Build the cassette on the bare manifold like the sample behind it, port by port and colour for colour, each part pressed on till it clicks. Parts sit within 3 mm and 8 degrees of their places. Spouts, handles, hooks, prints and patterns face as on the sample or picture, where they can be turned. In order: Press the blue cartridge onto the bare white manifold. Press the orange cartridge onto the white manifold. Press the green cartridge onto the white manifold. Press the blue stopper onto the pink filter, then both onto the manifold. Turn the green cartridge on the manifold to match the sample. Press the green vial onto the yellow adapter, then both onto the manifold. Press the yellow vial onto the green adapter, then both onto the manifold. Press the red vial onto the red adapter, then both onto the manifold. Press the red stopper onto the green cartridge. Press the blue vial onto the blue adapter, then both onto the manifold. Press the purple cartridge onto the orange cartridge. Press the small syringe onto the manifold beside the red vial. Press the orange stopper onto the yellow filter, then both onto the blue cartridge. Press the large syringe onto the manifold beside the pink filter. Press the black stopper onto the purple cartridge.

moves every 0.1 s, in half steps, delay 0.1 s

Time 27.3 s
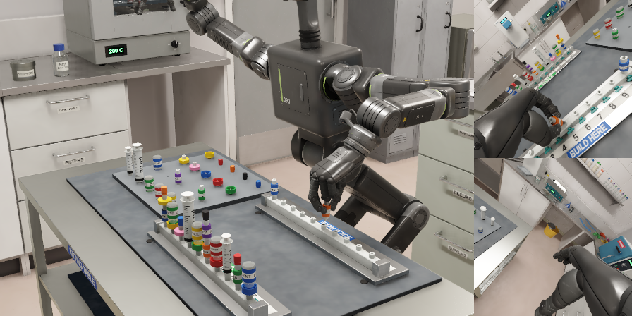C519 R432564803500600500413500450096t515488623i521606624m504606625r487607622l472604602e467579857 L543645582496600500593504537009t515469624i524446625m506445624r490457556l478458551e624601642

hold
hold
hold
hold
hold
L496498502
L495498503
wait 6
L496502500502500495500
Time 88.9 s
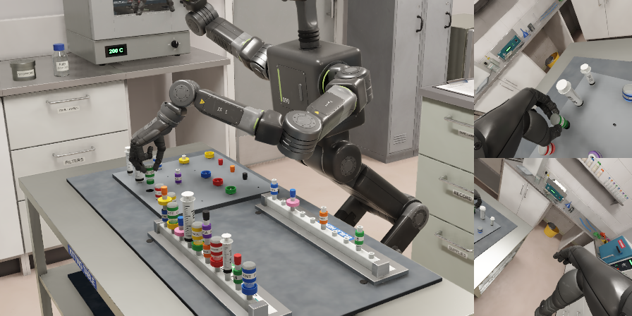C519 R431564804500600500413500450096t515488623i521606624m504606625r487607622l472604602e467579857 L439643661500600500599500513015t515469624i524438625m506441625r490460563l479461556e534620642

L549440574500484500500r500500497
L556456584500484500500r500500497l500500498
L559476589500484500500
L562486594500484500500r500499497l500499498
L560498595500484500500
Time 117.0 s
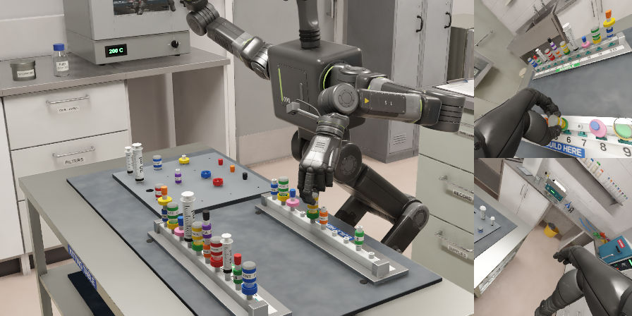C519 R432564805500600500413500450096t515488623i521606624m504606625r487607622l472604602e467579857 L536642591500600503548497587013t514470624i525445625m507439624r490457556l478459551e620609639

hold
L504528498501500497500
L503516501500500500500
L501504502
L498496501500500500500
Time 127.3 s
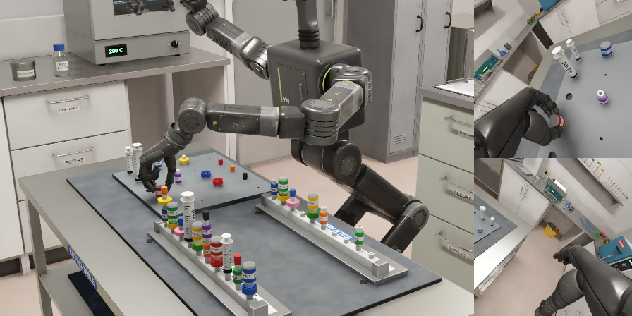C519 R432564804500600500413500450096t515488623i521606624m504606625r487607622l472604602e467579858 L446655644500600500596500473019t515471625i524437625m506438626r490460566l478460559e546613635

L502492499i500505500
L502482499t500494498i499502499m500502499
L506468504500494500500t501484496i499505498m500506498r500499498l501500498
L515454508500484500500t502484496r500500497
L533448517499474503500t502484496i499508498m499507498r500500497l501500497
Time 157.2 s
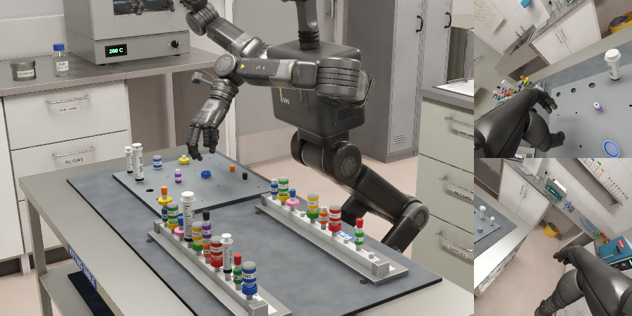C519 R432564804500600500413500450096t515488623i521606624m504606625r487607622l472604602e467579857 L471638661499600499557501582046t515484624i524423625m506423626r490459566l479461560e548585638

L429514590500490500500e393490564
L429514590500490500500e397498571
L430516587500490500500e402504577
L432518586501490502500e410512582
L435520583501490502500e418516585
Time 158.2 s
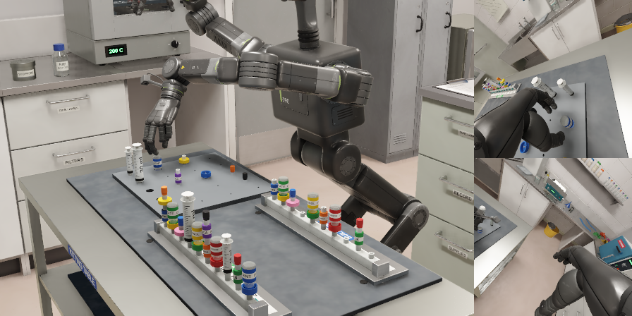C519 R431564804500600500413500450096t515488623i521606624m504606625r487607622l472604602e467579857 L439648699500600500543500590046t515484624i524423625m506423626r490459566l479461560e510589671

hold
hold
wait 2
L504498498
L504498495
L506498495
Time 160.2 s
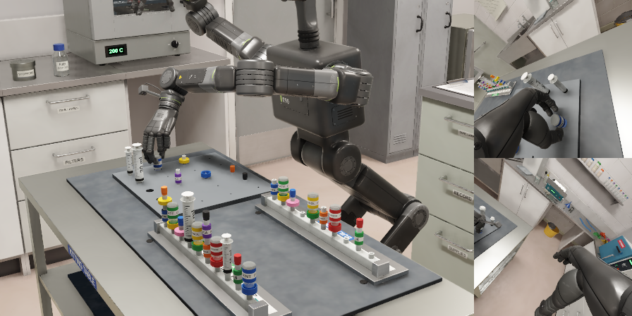C519 R431564804500600500413500450096t515488623i521606624m504606625r487607622l472604602e467579858 L438655699501600500543500590030t515476624i524430625m506432625r490459566l479461560e509593671

Lt500496500i500504500m500504500
Lt500496500i500504500m500504500
L502498499t500496500i500504500m500504500
Lt500495500i500504500m500505500
Lt500501500i500504500m500499500
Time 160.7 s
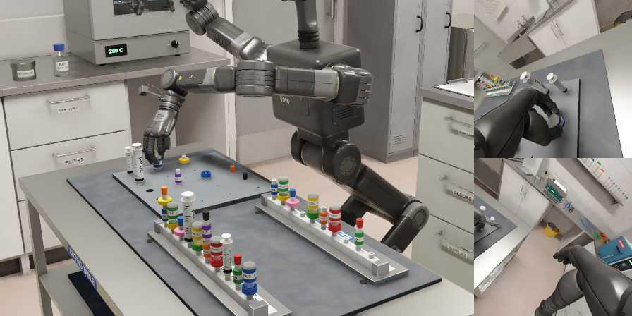C519 R432564804500600500413500450096t515488623i521606624m504606625r487607622l472604602e467579858 L438655699500600500543500590019t515471625i524437625m506438626r490459566l479461560e509593671

Li500504501m500499500
L502492499t500494499i499501500m500503499r500500499
L504480498t501483495i499504498m500508497r500500497l500499498e502484504
L506468499501504502500t502481495i499505498m500509497l501500497
L512458496499508503500t502480494i499508497m500510496r500500497l501500497
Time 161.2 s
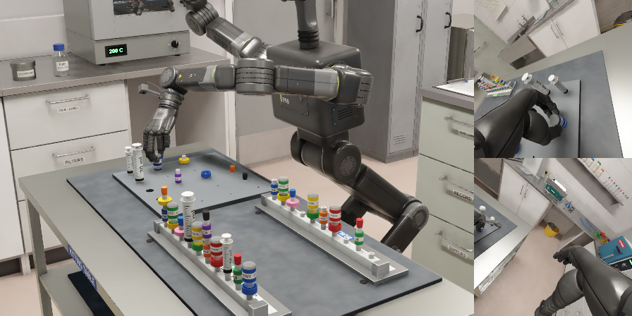C519 R431564804500600500413500450096t515488623i521606624m504606625r487607622l472604602e467579857 L438652699500600500544500590016t515469624i524438625m506438625r490459564l479461558e509591671

L527456486500516500500t502480494i498509497m499511496r500500497l501500497
L553462471500524500500m499511495r500500497
L577470456500530500500r500500497l500500498
L592478451498534501500r500500497l500500498e586476413
L597484448498536501500t502478492i499511496m500512495l500500498
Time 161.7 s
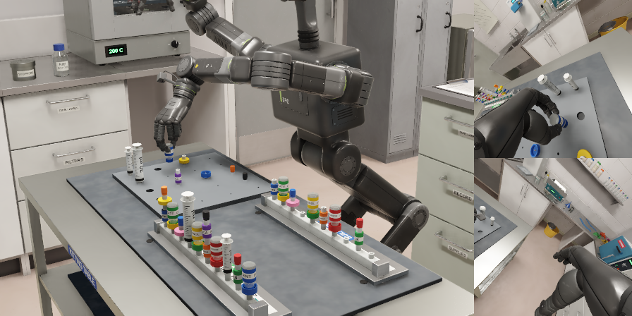C519 R432564804500600500413500450096t515488623i521606624m504606625r487607622l472604602e467579857 L452644692499600499562501578016t515469624i523438625m506439625r490460560l479461554e524585655

L600492449500538500500t502480493i499510496m500511495r500499497l500499498
L593498453500534500500t502478492m500512495
L576504459500528500500t502479493i498509497m499511495l500499499
L554510470499522498500t502481493r499499499l500499499e567510464
L530516485499512498500
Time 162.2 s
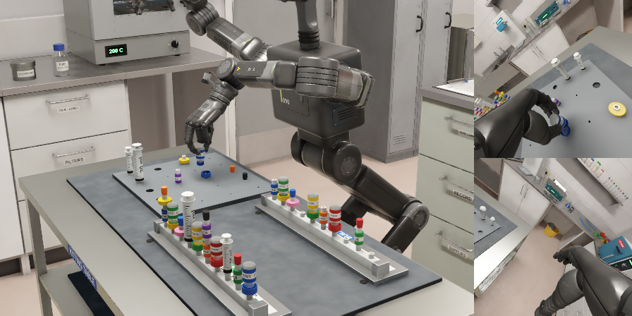C519 R432564804500600500413500450096t515488623i521606624m504606625r487607622l472604602e467579857 L473644680498600499581502558015t515469624i524438625m506439625r490459557l479459552e548587638

L515514494r500499499l500499499
hold
hold
hold
hold
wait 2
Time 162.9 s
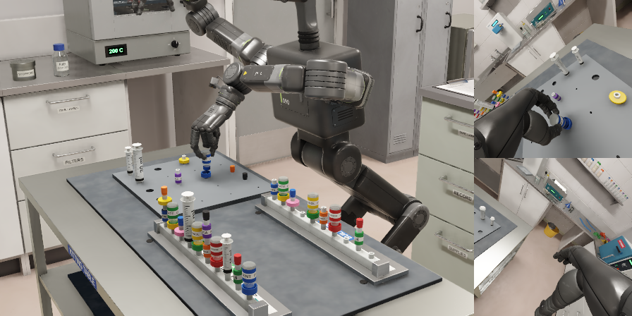C519 R432564804500600500413500450096t515488623i521606624m504606625r487607622l472604602e467579857 L474646680499600499582502557015t515469624i524438625m506439625r490458556l478458551e549587637

L499502498497500499500
L496504497
L496506497497500499500
L501506497
L504510498
L504512500
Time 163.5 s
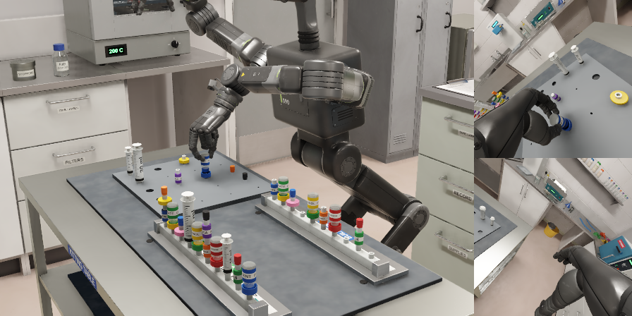C519 R431564804500600500413500450096t515488623i521606624m504606625r487607622l472604602e467579857 L473648680500600497582502557015t515469624i524438625m506439625r490458556l478458551e548588637

L502510499
hold
hold
hold
L504508500t501481494r499499500
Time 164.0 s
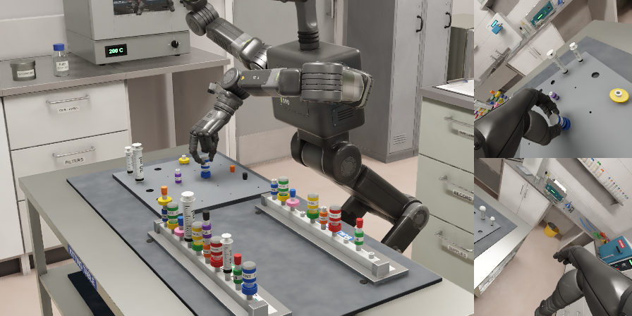C519 R432564804500600500413500450096t515488623i521606624m504606625r487607622l472604602e467579857 L473650679500600497582502557015t515469624i524438625m506439625r490458556l478458551e547589637

L506518499501500497500
L506522499
L506528499502500495500t502479493i499510497
L505526497t502476491i498511496m500513495
Lt503472489i498512496
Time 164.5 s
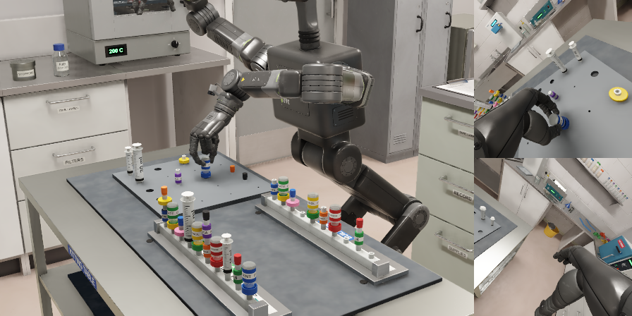C519 R432564804500600500413500450096t515488623i521606624m504606625r487607622l472604602e467579857 L474651680500600497582502557015t515469624i524439625m506439624r490457556l478458551e547590637

hold
L506524499m500514494
hold
L504516500501502497500
L503504501500502500500
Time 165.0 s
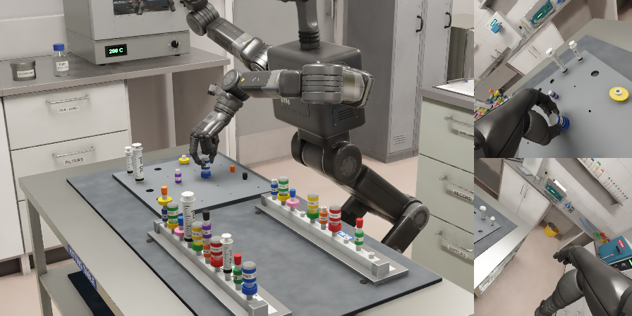C519 R432564804500600500413500450096t515488623i521606624m504606625r487607622l472604602e467579857 L474651680500600497582502557015t515468624i524438625m506439625r490457556l478458551e547590637

L502498499
hold
hold
hold
L503488501e502486504
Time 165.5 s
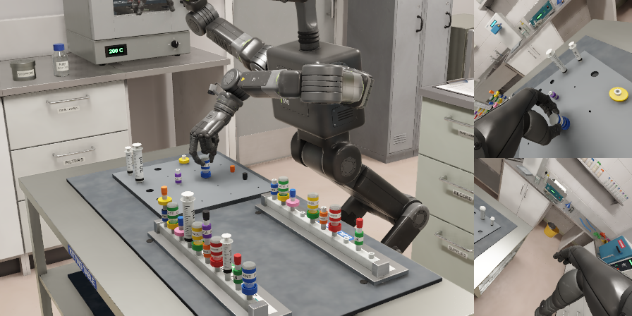C519 R432564804500600500413500450096t515488623i521606624m504606625r487607622l472604602e467579857 L474650680500600497582502557015t515468624i524438625m507438625r490457556l478458551e547590637

L504474498
L507460492t503476491i498511496m499513494r500500499
L517456480t502481494i498508498m499511496
L530452458
L545452434
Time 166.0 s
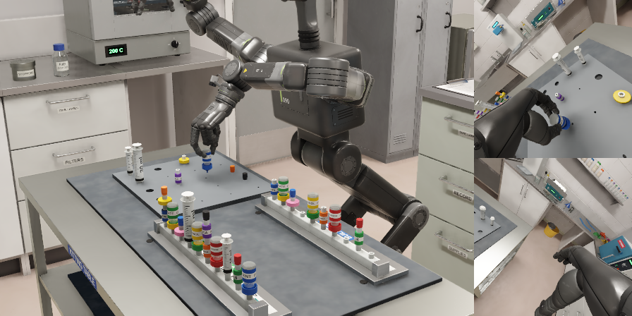C519 R431564804500600500413500450096t515488623i521606624m504606625r487607622l472604602e467579858 L476641676500600497582502557016t515469624i524438625m506438626r490457556l478458551e554586636

L556454417i499509497
L561458413e609514476
L561458408e609514485
L561460408
L561464408
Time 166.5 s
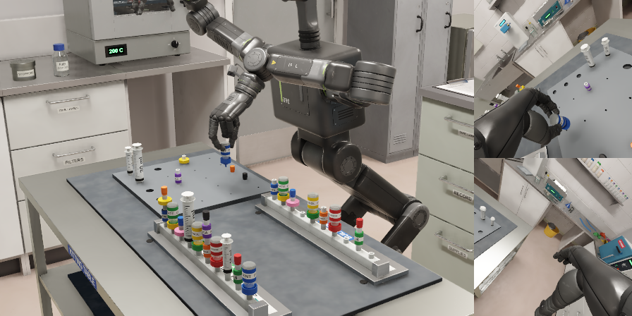C519 R432564804500600500413500450096t515488623i521606624m504606625r487607622l472604602e467579858 L491631653500600497582502557015t515469624i524438625m506439626r490457556l478458551e581590630

L563466407
L564466406
L563468407t503479493m499511495
L563470407t503480493
L561472408t503479493i498509497
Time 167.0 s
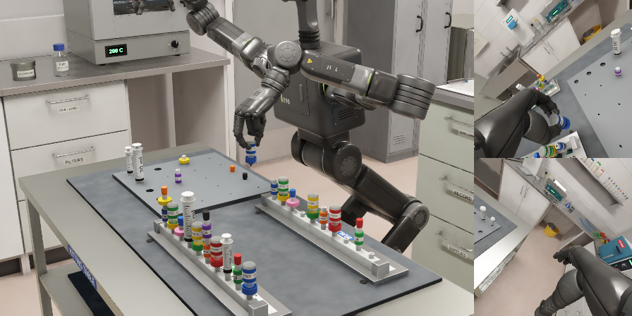C519 R432564804500600500413500450096t515488623i521606624m504606625r487607622l472604602e467579858 L506623632500600497582502557015t515469624i524438625m506439625r490457556l478458551e599597631

L562472406
L562474406t502476491i498511496m500512495
L562478406t503474490i498512496m500513494
L564478405t503472489m500514494
L564480405
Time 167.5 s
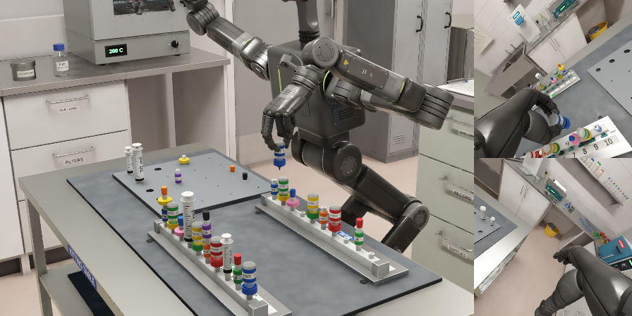C519 R432564804500600500413500450096t515488623i521606624m504606625r487607622l472604602e467579858 L523617605500600497582501557015t515468624i524438625m506439625r490457556l478458551e611605635

L564482405498498501500t503473489i498513495m499514493
L562488406
L564490405
L564494405
L563496403
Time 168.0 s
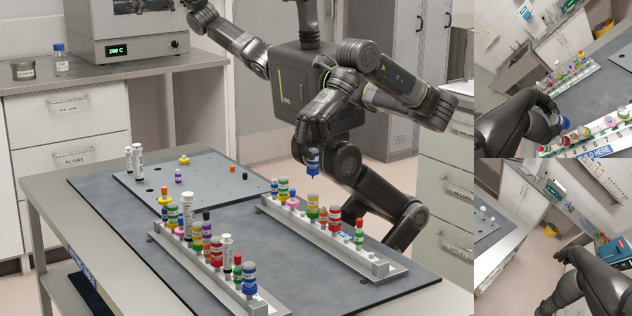C519 R432564803500600500413500450096t515488623i521606624m504606625r487607622l472604602e467579858 L540614581500600497582502557014t516468624i524438625m506439625r490457556l478458551e613606635

L562504406
Re499500498 L560510406e481480494
L559522409
L560532411
L551558424
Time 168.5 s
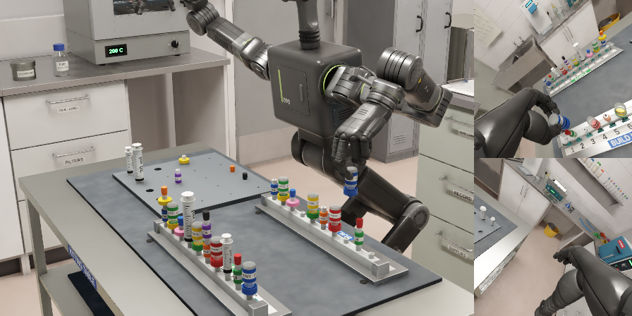C519 R432564803500600500413500450096t515488623i521606624m504606625r487607622l472604602e467579857 L556619557500600498582502557014t516468624i524438625m506439625r490457556l478458551e607601633

L540572437
L525576460
L511568483
L504550495t502476491i497511496m500512494
L501532502t501481494i498509497m500510496
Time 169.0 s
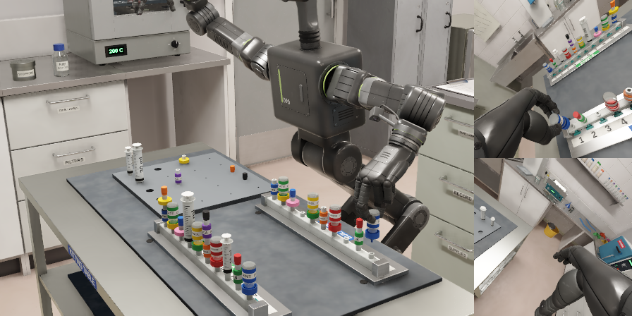C519 R432564803500600500413500450096t515488623i521606624m504606625r487607622l472604602e467579857 L562636547500600497582502557015t515468624i524438625m506439625r490457556l478458551e605604632

L497512504
hold
Lt502480493
hold
hold
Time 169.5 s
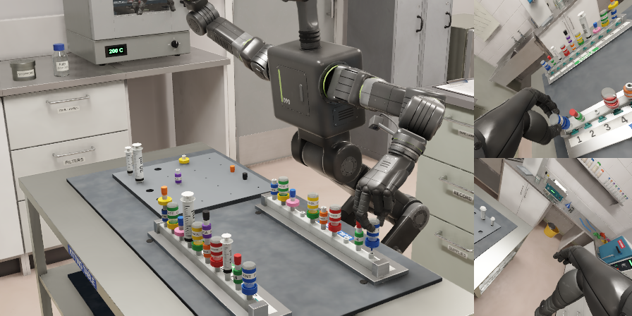C519 R432564803500600500413500450096t515488623i521606624m504606625r487607622l472604602e467579857 L562638547500600497582502557015t515468624i524438625m506438625r490457556l478458551e606605632

hold
hold
L497496504
hold
L497496504
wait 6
L499502503499496498500
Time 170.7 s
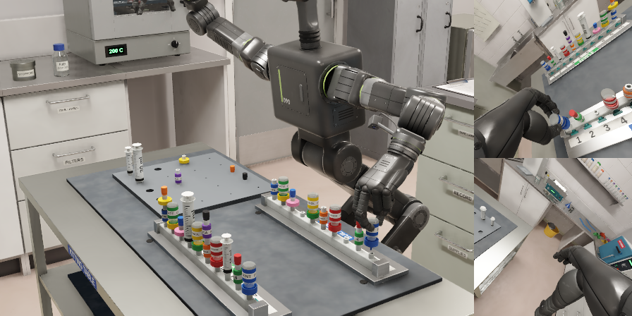C519 R432564803500600500413500450096t515488623i521606624m504606625r487607622l472604602e467579857 L562638548500600497582502557015t515468624i524438625m506438625r490457556l478458551e606605633

L499504503496492497500
L500506504
L499504503
L501504502
L500504500
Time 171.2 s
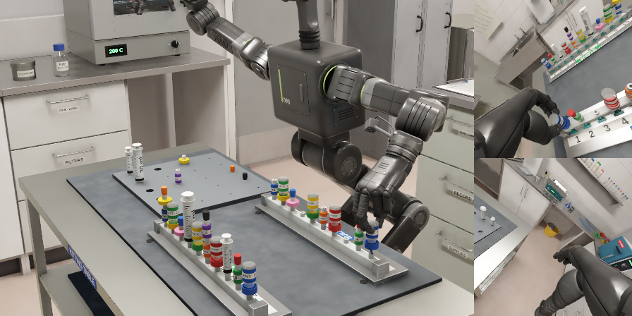C519 R432564803500600500413500450096t515488623i521606624m504606625r487607622l472604602e467579857 L562640548501600495580502560015t515468624i524438625m506438625r490457556l478458551e608606633

L503512501502498499500
L504522500t503479493i498510497m500511495
L506522499t503477491i498511496m499513494
Lt503474490i497512496m499514494
Lt503473489i497513495
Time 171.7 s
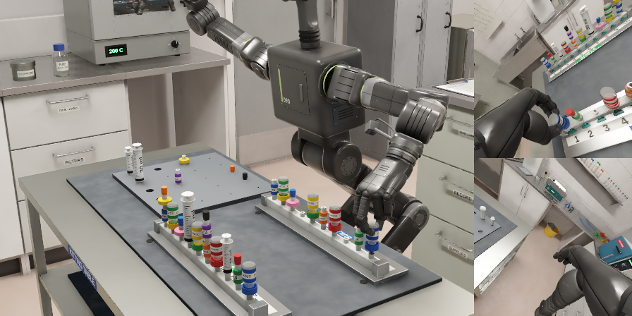C519 R432564804500600500413500450096t515488623i521606624m504606625r487607622l472604602e467579857 L562641548501600495579502561015t515468624i524439625m506439625r490457556l478458551e608606633

hold
Lt504473489
L504520498503500496500t504471488m500515493
L507530496
L509540495504498495500i498514495
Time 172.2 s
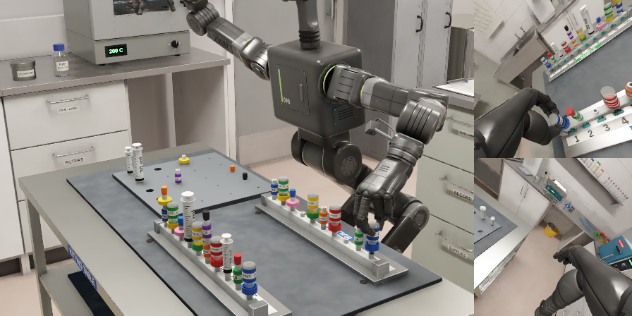C519 R432564804500600500413500450096t515488623i521606624m504606625r487607622l472604602e467579857 L562641548501600495579502561015t515468624i523438625m506439625r490457556l478458551e608606633

L511544495i498513496m499515494
L511546495
L511540495504500494500
L511540495
hold
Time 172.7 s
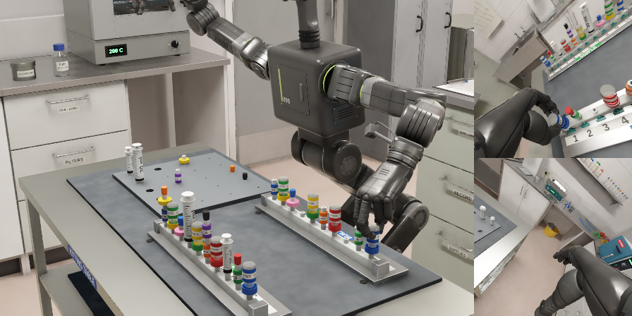C519 R432564805500600500413500450096t515488623i521606624m504606625r487607622l472604602e467579857 L562643548501600496579502561014t514468624i523438625m505439625r490457556l478458551e607606633

hold
L507528496501500497500
L504516500500500500500
L500504500
L498494501
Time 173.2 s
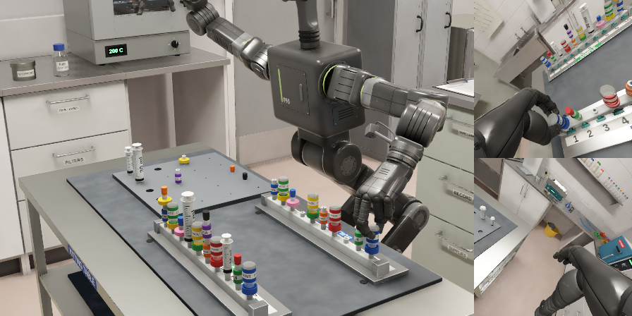C519 R432564804500600500413500450096t515488623i521606624m504606625r487607622l472604602e467579857 L562642548500600495579503561014t514468624i523438625m505438625r490457556l478458551e609607634

L496494502
hold
Lt503478492i499510496m500512495
Lt502480493i499509497m500511495
hold
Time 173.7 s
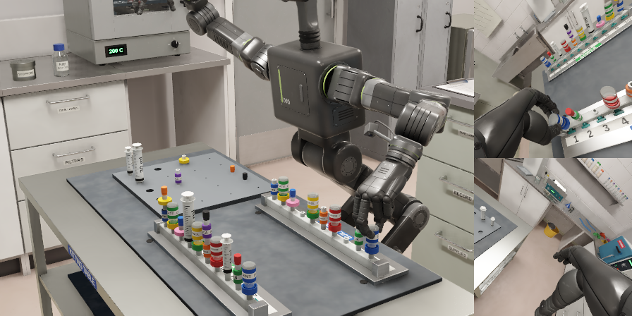C519 R432563803500600500413500450096t515488623i521606624m504606625r487607622l472604602e467579857 L562642548501600496579502561015t515468624i524438625m505438625r490457556l478458551e609607634

Lt501489497i499505499m500506498
Lt500499500i499500500m500501500
Lt500501500i500499500m500499500
Li500498500m500498500
Lt500501500i500498500m500498500
Lt500502500i500497500m500497500
L499492503t500509500i500492500m500491500r500501504l500501503
L498480501t500510500i500491500m500490500r500501503
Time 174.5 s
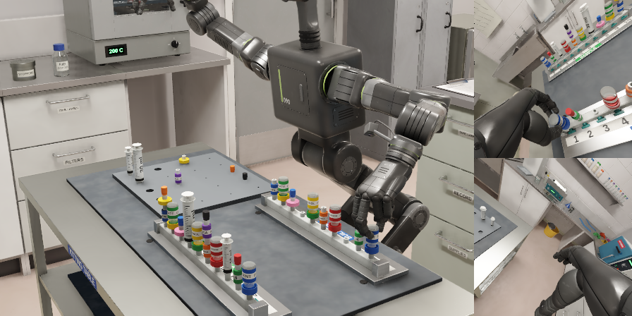C519 R432563803500600500413500450096t515488623i521606624m504606625r487607622l472604602e467579857 L562642548501600496579502561026t514474624i524432625m505433626r490458557l478459551e609607634

L494468505500502500500r500502506l501502506
L489462514r500501504
L475468531500504500500m501500499r500500504l500500503
L458476553500506500500r500500503l500500502
L440486571500508500500t501500500
